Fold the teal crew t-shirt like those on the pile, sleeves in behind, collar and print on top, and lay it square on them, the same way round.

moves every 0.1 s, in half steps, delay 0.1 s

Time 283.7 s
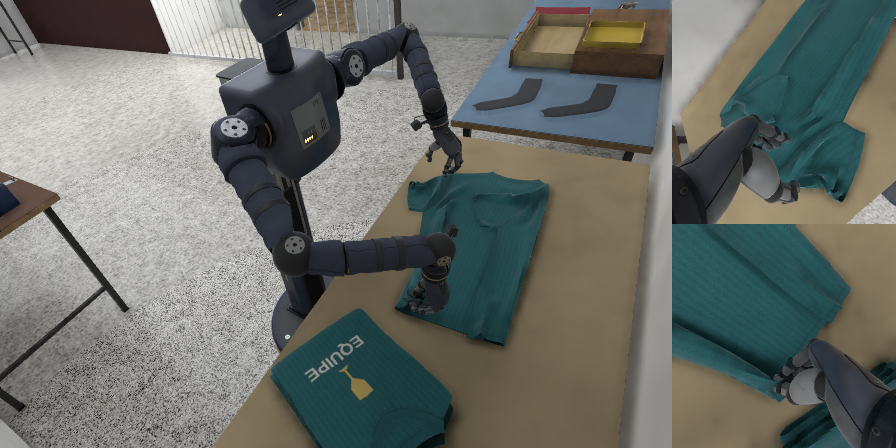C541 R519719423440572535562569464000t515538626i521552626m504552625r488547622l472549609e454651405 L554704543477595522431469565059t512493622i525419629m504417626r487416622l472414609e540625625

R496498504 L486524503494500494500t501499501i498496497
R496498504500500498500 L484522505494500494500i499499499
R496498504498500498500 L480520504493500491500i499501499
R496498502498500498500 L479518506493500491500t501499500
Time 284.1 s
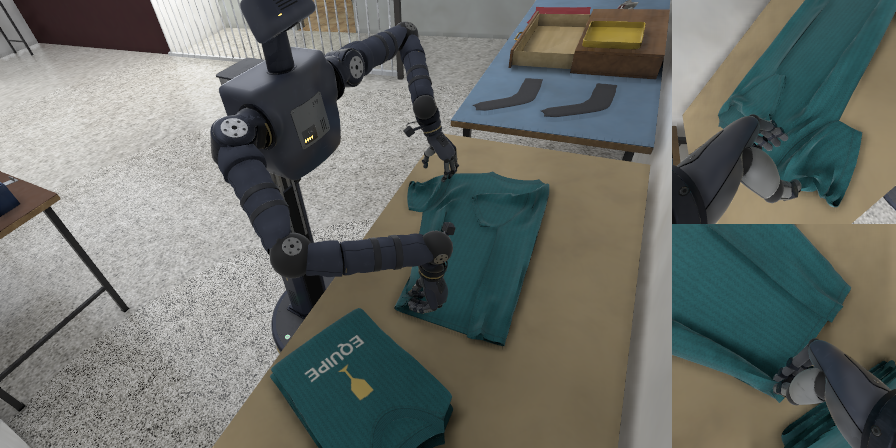C541 R518718424441573535563568463000t515538626i521551626m504552625r488547622l472549609e453651404 L551709544482597518429475566062t513492623i522415627m504416626r487416622l473413609e539624626

R496498502498500498500 L477518508493500491500m500500499
R498498504500500496500 L475518508493498491500t501499501
R498498504500500496500 L475516508492498493500
R498498504498500498500 L475516508492498493500
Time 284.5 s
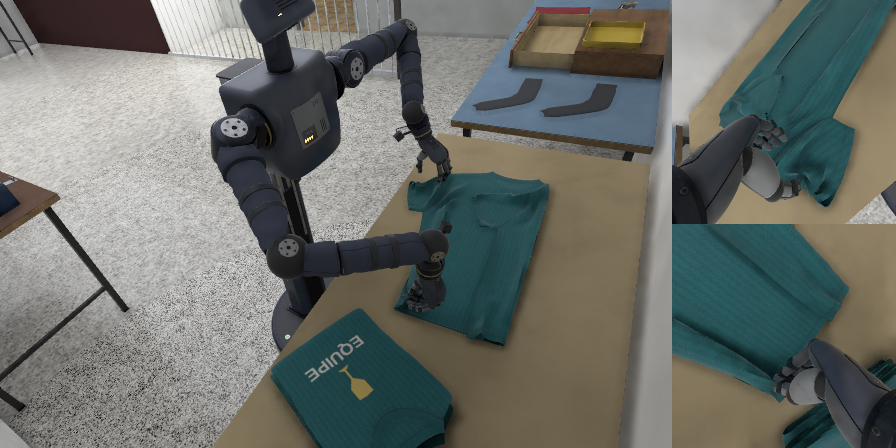C541 R517718424443575534564567463000t515538626i521552626m504552625r488547622l472549609e451651404 L546713545488599512427483567061t514491624i521415626m504416625r487416622l473413609e538622627

R496498504498500498500 L475516510493500491500
R496498504498500498500 L475518510493500491500
R496498504498500498500 L475516510493500491500
R496498504498500498500 L473516512493500491500
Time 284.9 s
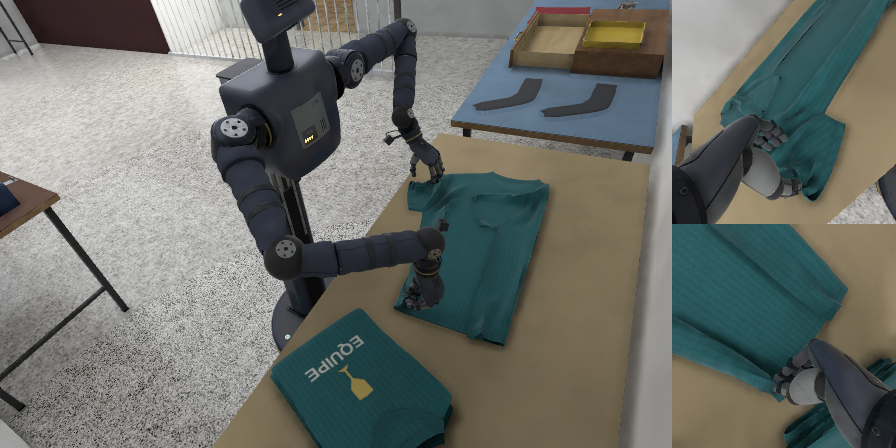C541 R517718425444576533566565462000t515538626i521552626m504552626r488547622l472549609e450651403 L541717547494600506426491567060t515491624i521415626m504416625r487416622l473413609e538622627

L471516512492500493500
R498500504500500498500 L471516512492500493500
R498498504498500498500 L477518510494500494500
R496498504498500498500 L485520507
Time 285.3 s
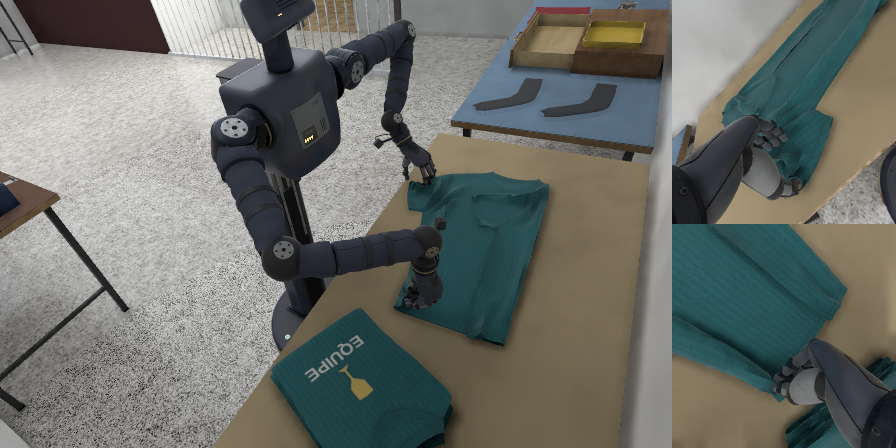C541 R516718426445577532567564461000t515538626i521552626m504552626r488547622l472549609e449651402 L536721549499600501426499567060t515491624i521415626m504416625r487416622l473413609e537623627

R496498504498500498500 L492522503
L496524502
R498500502500500498500 L498522502
R498500502500500498500 L500520500
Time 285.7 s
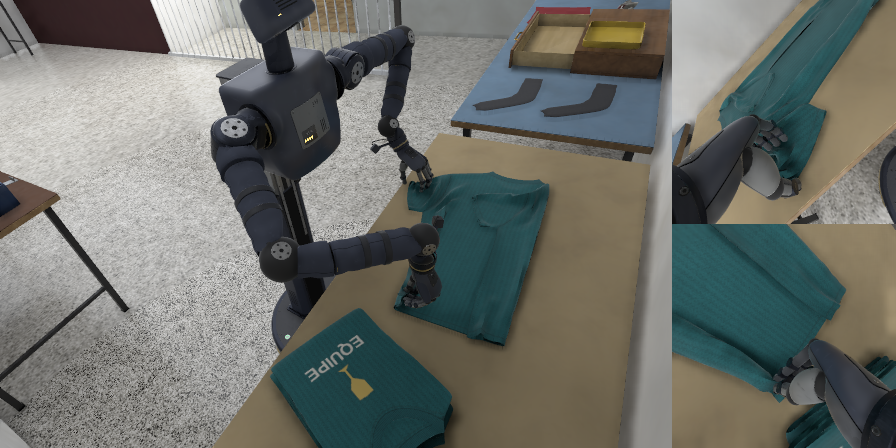C541 R516717426446578531567562460000t515538626i521552626m504552626r488547622l472549609e447651402 L534725550500600500426500567060t515491624i521415626m504416625r487416622l473413609e536627628

L500516500
R498500502 L500512500
L500506500
hold
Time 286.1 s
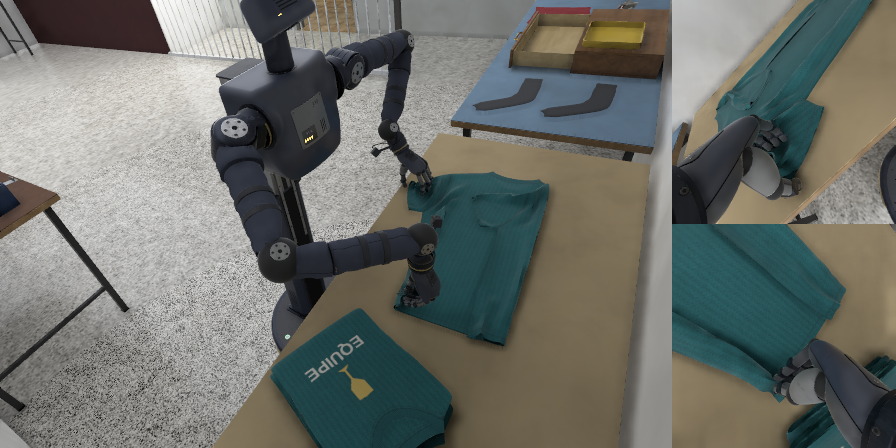C541 R515717427447579531568562460000t515538626i521552626m504552626r488547622l472549609e447651402 L534728550500600500426500567060t515491624i521415626m504416625r487416622l473413609e536631628

hold
hold
Lm500500501
hold
Li499501499
hold
hold
Lm500499500
R500498500 Li500499501
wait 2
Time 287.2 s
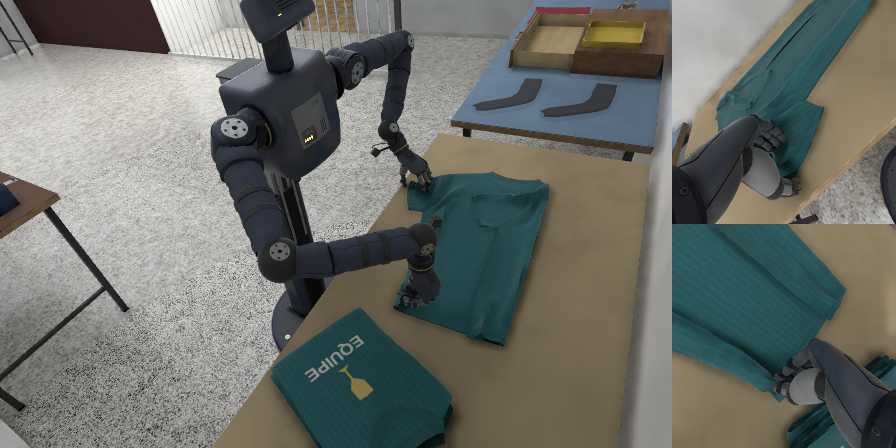C541 R515717427447579531568562460000t515538626i521552626m504552626r488547622l472549609e447651402 L534728550501600500426500567060t515491624i520416625m504416625r487416622l473413609e536631628

Li501500500m501499500
hold
hold
hold
hold
Lm500500501
hold
Lm499500501
hold
hold
Lm500499500
hold
hold
hold
Li499500499
hold
hold
Li500500501
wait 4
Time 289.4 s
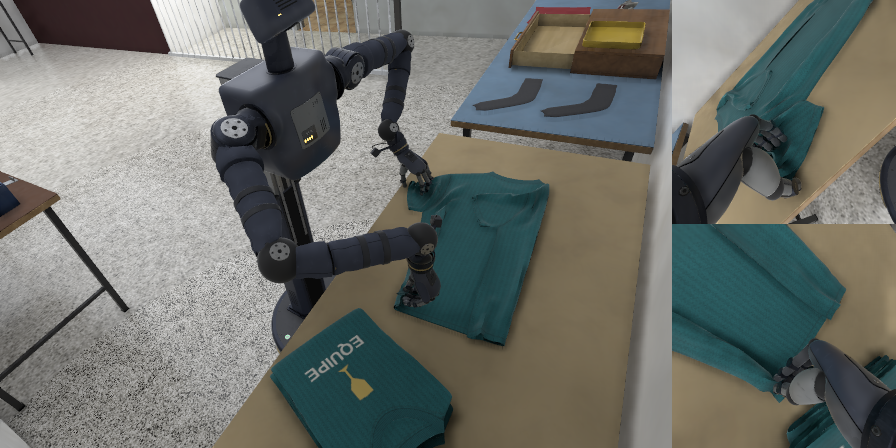C541 R515717427447579531568562460000t515538626i521552626m504552626r488547622l472549609e447651402 L534728550501600500426500567060t515491624i521416626m504416625r487416622l473413609e536631628

Li501500500
Lt500496500i501503500m500504500r500504500l500504500
Lt500495500i500504500m500505500r500505500l500505500
L502504500i500504500m500505500r500505500
Lt500496500i500505500m500505500r500505500l500504500
L500504500t500496500i500505500m500505500r500505500l500504500
L500504500t500496500i500505500m500505500r500506500l500504500
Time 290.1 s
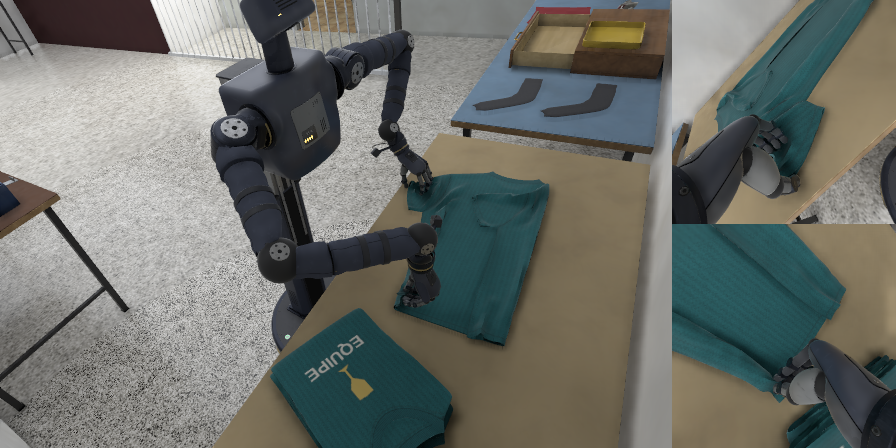C541 R515717427447579531568562460000t515538626i521552626m504552626r488547622l472549609e447651402 L534728550501600500426501567051t515486624i521419626m504420625r487421622l473419609e536631627

L502504500t500496500i500505500m500505500r500506500l500504500
Lt500496500i500506500m500505500r500506500l500504500
L500504500t500496500i500506500m500505500r500506500l500504500
L500504500t500496500i500506500m500505500r500506500l500505500
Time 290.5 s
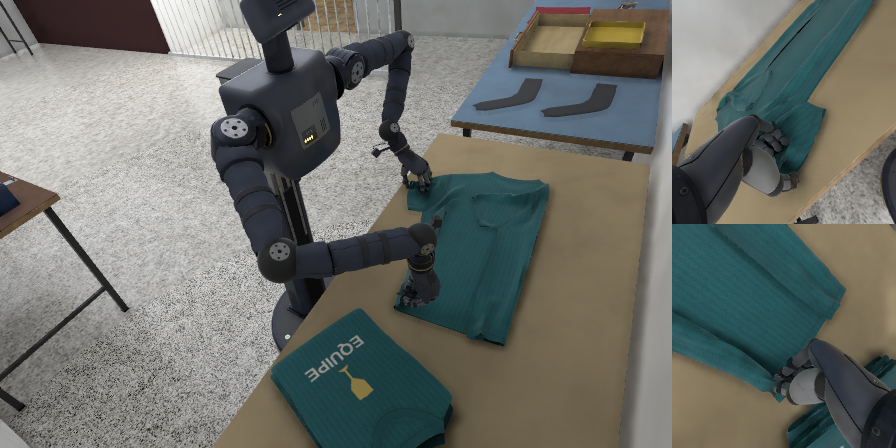C541 R515717427447579531568562460000t515538626i521552626m504552626r488547622l472549609e447651402 L535728549501600500426501567041t515481625i521424626m504426625r487429622l473424609e536631627

Lt500495500i500506500m500505500r500506500l500505500
L502504500t500495500i500507500m500505500r500506500l500505500
Lt500495500i500507500m500505500r500506499l500505500
Lt500495500i500507500m500505500r500506499l500505500
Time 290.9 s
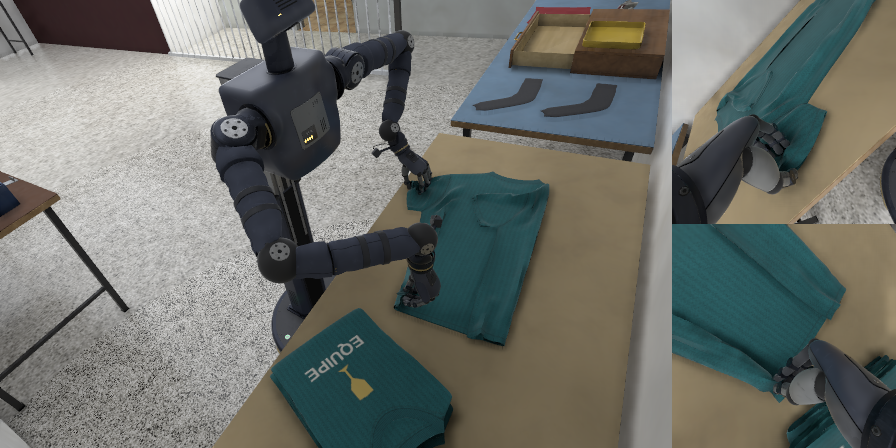C541 R515717427447579531568562460000t515538626i521552626m504552626r488547622l472549609e447651402 L535728549501600500426501567030t515476625i521429626m504432625r487436622l473430609e536631627

L500504502t500495500i500507499m500505500r500506500l500505500
L500504500t500495500i500507499m500505500r500505500l500505500
L502504500t500495499i500507499m500505500r500505500l500505500
Lt500495500i500505500m500505500r500506500l500505500
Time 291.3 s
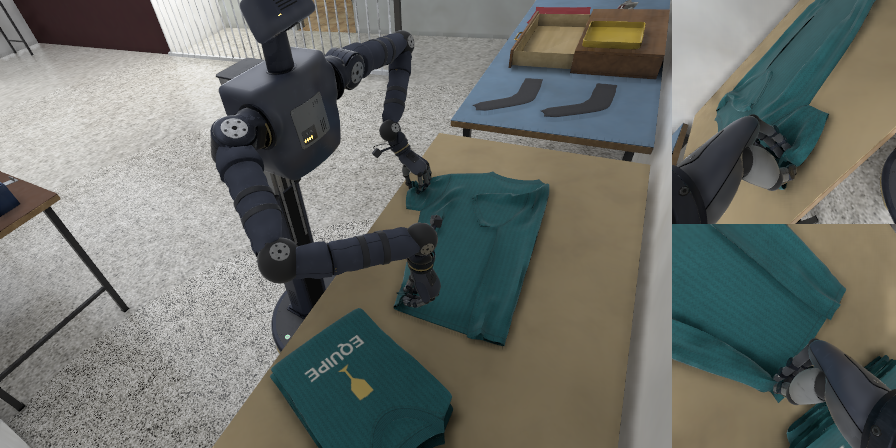C541 R515717427447579531568562460000t515538625i521552626m504551625r488547622l472549609e447651402 L535728549501600500426501567018t515470625i521437625m504439625r487443622l473436609e536631627

Lt500495500i500504500m500504500r500505500l500505500
L500504500t500496500i500504500m500504500r500506500l500505500
Lt500495500i500505500m500504500r500505500l500505500
Lt500494500i500505500m500504500l500506500
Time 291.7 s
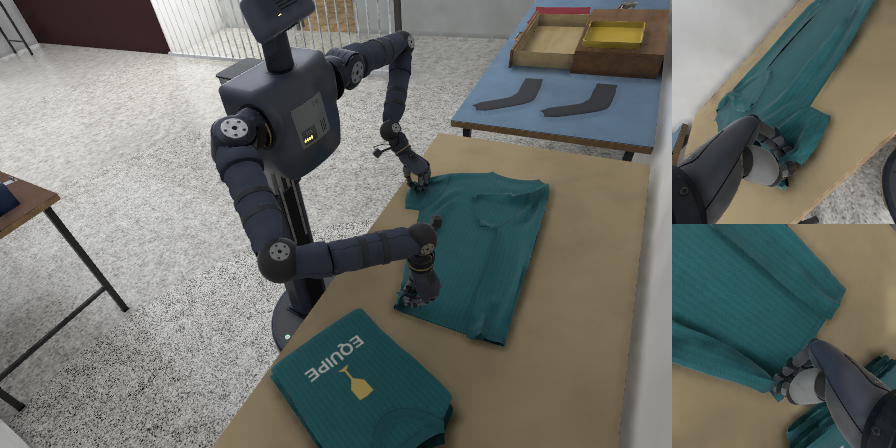C541 R515717427447579531568562460000t515538625i521552626m504551625r488547622l472549609e447651402 L536728549501600500426501567007t515465625i521442625m504444625r487449622l472443609e536632627

Li500505500m500504500l500506500
Lt500493499i500506499m500505500l500505500
Lt500491499i500501499m500505500
Lt500495499m500506500
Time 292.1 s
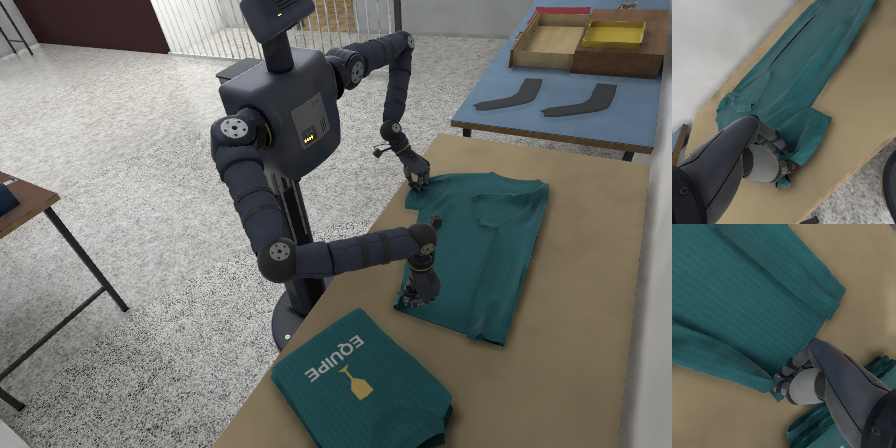C541 R515717427447579531568562460000t515538625i521552626m504551625r488547622l472549609e447651402 L536728548501600500426501567002t515464626i522446626m504448626r487452622l472450610e536632627

Lt502479492i498511496m501505497
Lt504464482i498521492m501509494
Lt507453472i497527488m501512492
Li499526487
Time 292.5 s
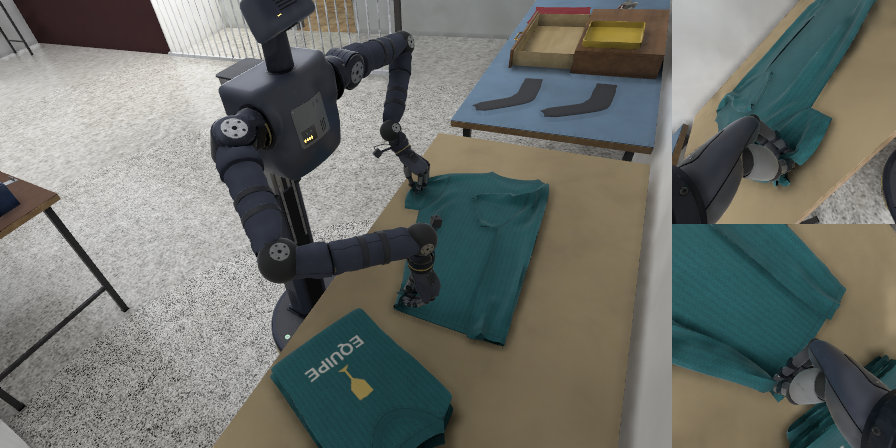C541 R515717427447579531568562460000t515538625i521552626m504551625r488547622l472549609e447651402 L536728548501600500426501567000t515462625i520446626m504449626r487452622l472451609e536632627

hold
hold
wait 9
L498500502
L500492502502500502500
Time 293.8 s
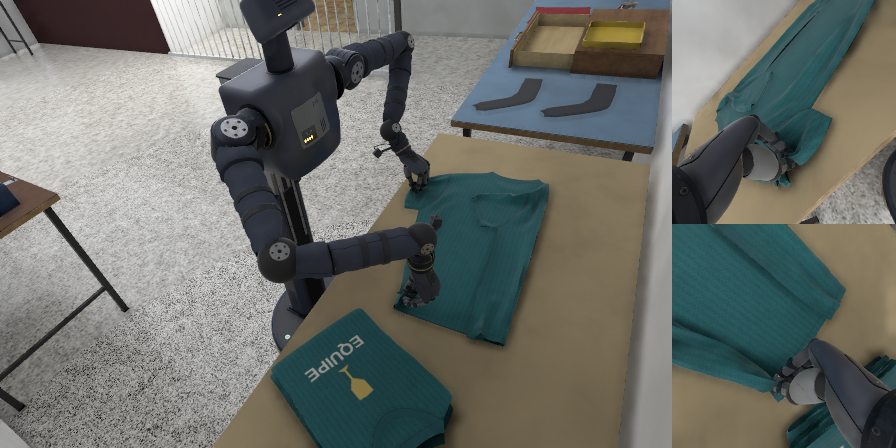C541 R515717427447579531568562460000t515538625i521552626m504551625r488547622l472549609e447651402 L536728549501600500426501567000t516462625i521447626m507448626r487452622l472451609e536632627

L502484500504502504500
R500500500 L506474496504502504500
L508466497506502504500
L512462495508502507500
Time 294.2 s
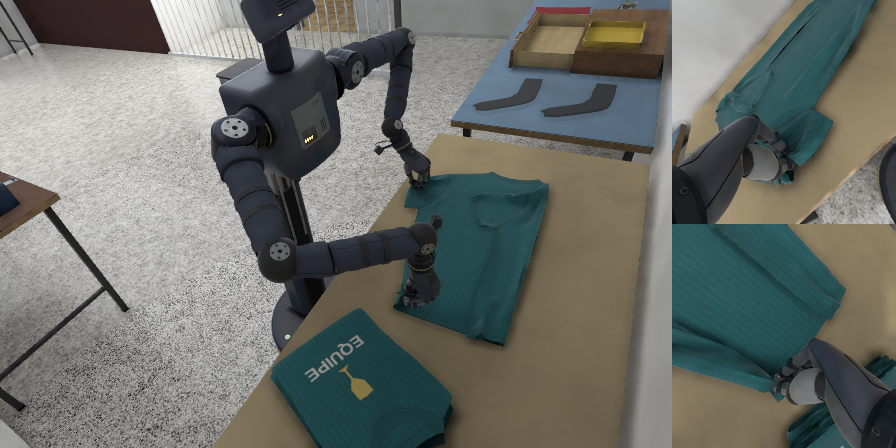C541 R515717427447579531568562460000t515538625i521552626m504551625r488547622l472549609e447651402 L536725549498600502427497568000t516462625i521447626m507448626r487452622l472451609e537628627

L515460493509502511500
L517460489509504513500
L519458483511504513500t506453472
L523462484513504513500
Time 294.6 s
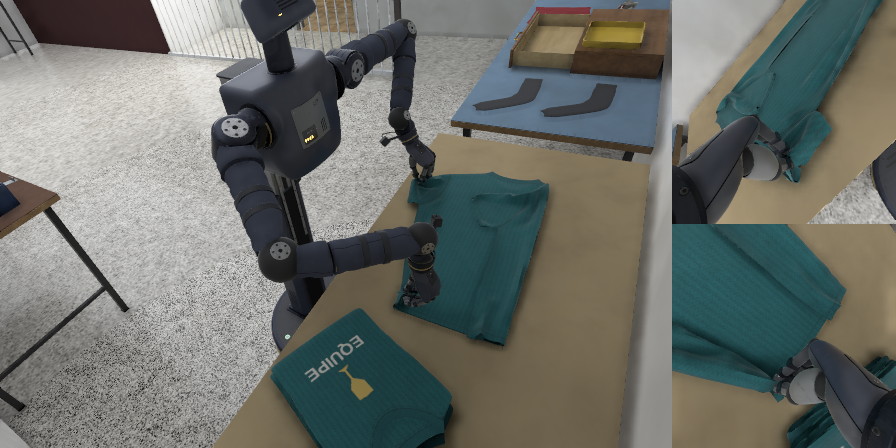C541 R515717427446579531568562460000t515538625i521552626m504551625r488547622l472549609e447651402 L539718548491599509428488569000t515461625i521447626m507449626r487453622l472451609e538621627

L527468484513502513500i498525487
L529468484511502511500
L529466482509502509500m498514492
L532464478507502509500
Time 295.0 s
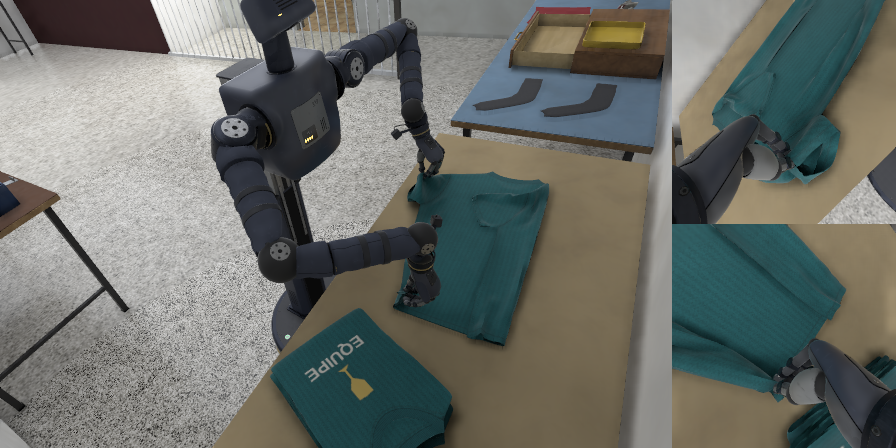C541 R515717427447579531568562460000t515538625i521552626m504551625r488547622l472549609e447651402 L543712546483597517431475568000t515461625i521448626m507448626r487453622l472451609e538622626

L534464476506500506500i497526487
L538464475506498504500t508456473
L542462471504496502500m502507496
L547458465502496500500t508456473e515528483
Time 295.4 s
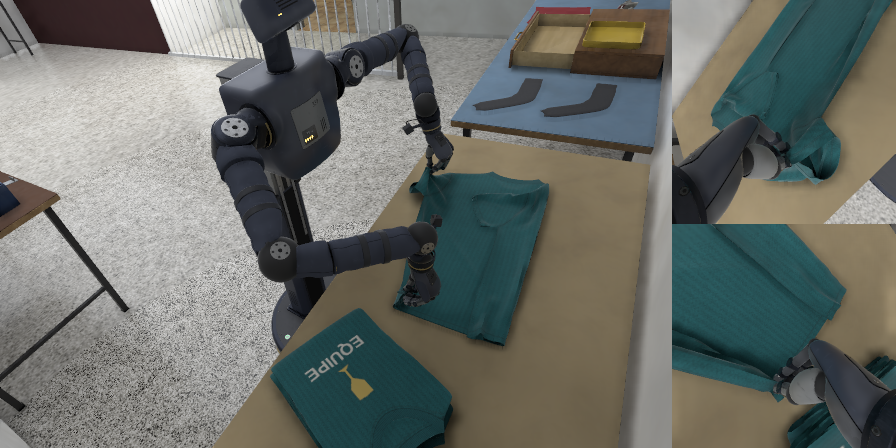C541 R515717427447579531568562460000t515538625i521552626m504551625r488547622l472549609e447651402 L549707544475594525433465566000t513458624i522448626m503455623r487453622l472451609e540627625

R498502496500500498500 L545460465500496500500m502508496
L543460467498496498500m501509495
R498504496500500500500 L536464471498496496500
R498502496 L528468476
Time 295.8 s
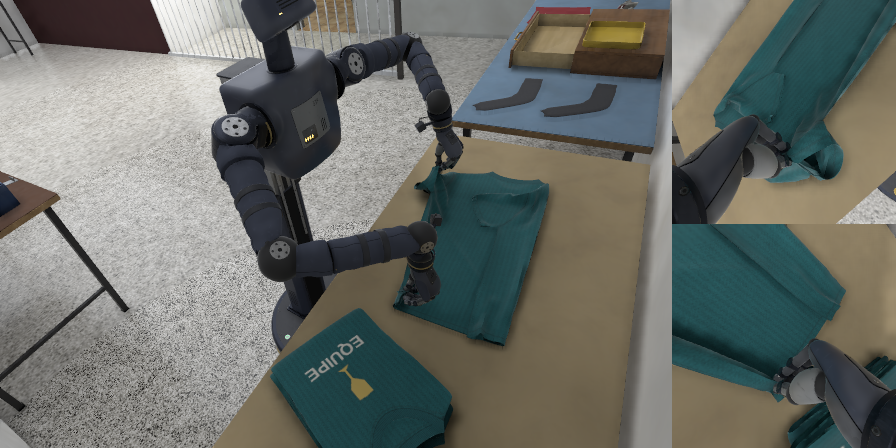C541 R515717427447579531568561460000t515538625i521552626m504551625r488547622l472549609e446651402 L555703541471592527433461563000t513456624i523447627m504454624r487453622l472451609e542632622

L521474482496496496500t508458474
hold
Li495527486
hold
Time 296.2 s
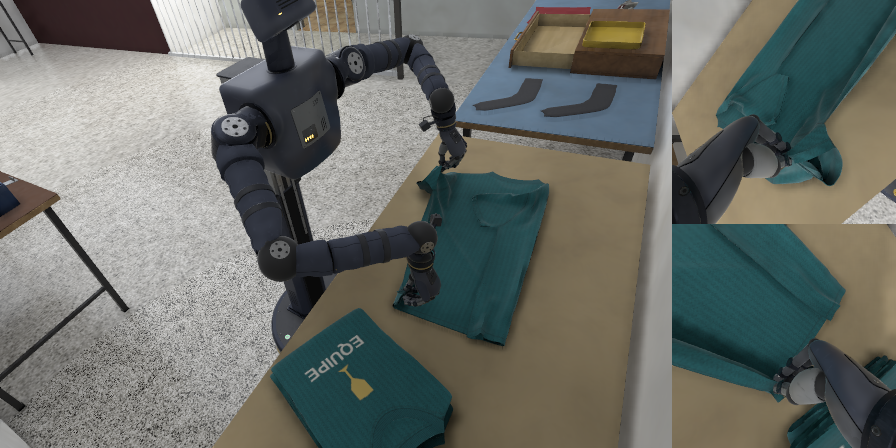C541 R515717427447579531568561460000t515538625i521552626m504551625r488547622l472549609e446651402 L557702540470592527432460562000t513456624i523447626m505454624r487453622l472451609e543634621

hold
Li495527486
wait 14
L513480485496500494500
L509484487
L503490490494500494500
L498496494494500494500
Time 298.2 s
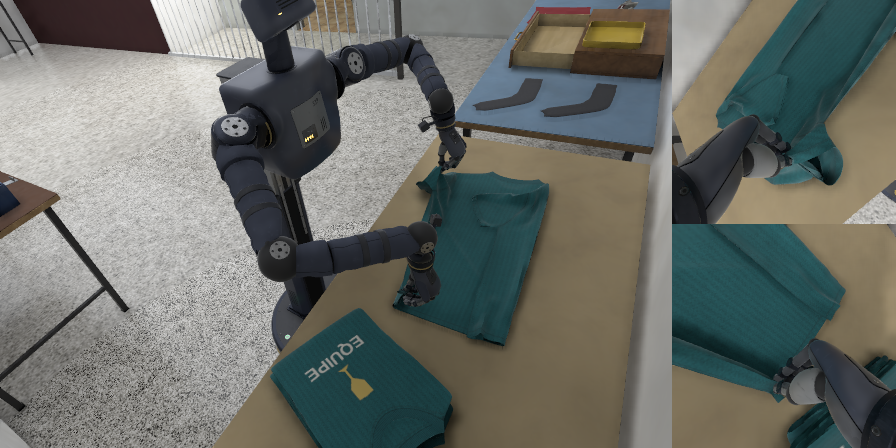C541 R515717427447579531568561460000t515538625i521552626m504551625r488547622l472549609e447651402 L556703540471592527432461562000t513456624i523447626m505453624r487453622l472451609e543634621

L494502498494500494500
L492506499
L490508503496500496500
L488512505
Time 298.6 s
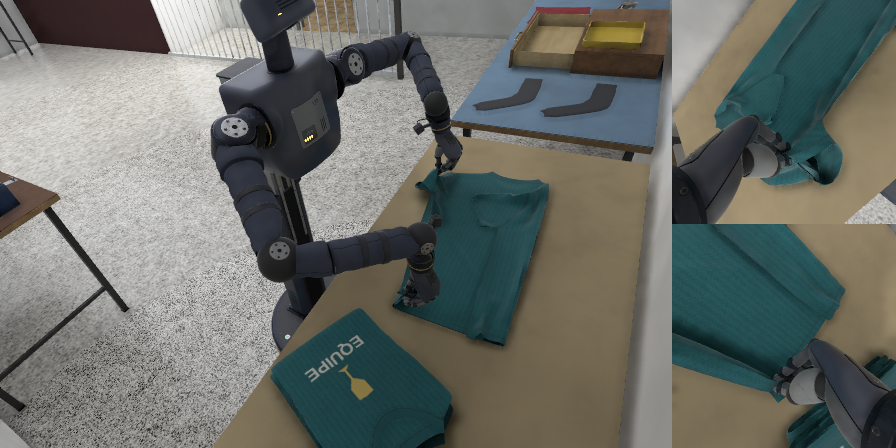C541 R515717427447579531568561460000t515538625i521552626m504551625r488547622l472549609e446651402 L554705541474593525432464564000t513455624i523447627m505453624r487453622l472451609e541631623

L490510505498500496500
L492508503498500498500
L496504502
hold
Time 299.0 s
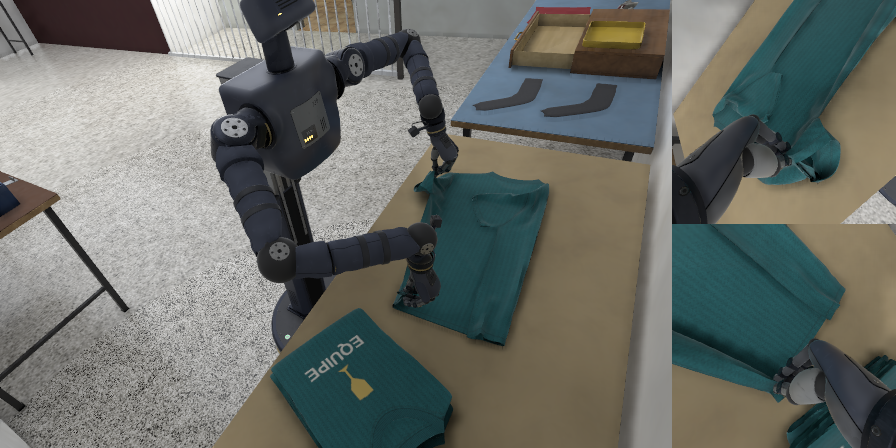C541 R515717427447579531568561460000t515538625i521552626m504551625r488547622l472549609e446651402 L552708542475594524432466564000t513455624i523447627m505453624r487453622l472451609e541630624

hold
hold
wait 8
L500494500
L500490500
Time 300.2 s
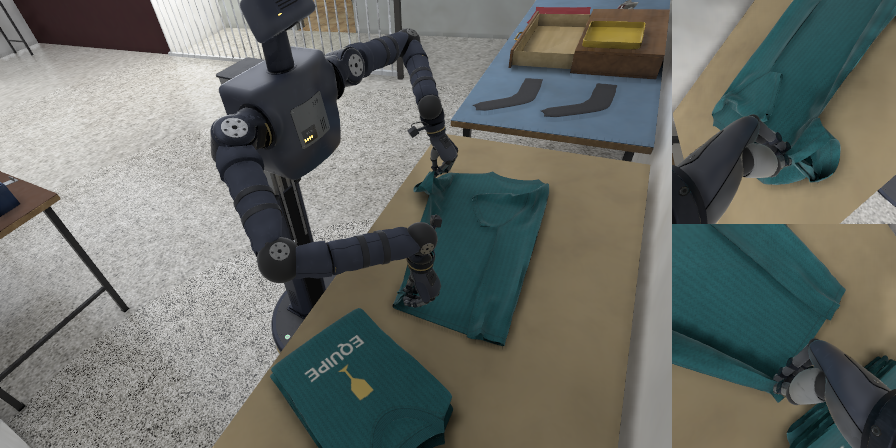C541 R515717427447579531568561460000t515538625i521552626m504551625r488547622l472549609e447651402 L552708542475594523431466564000t513455624i523447627m505453624r487453622l472451609e540629624

L500484502
L500480502
L500478500500502500500
L500476500
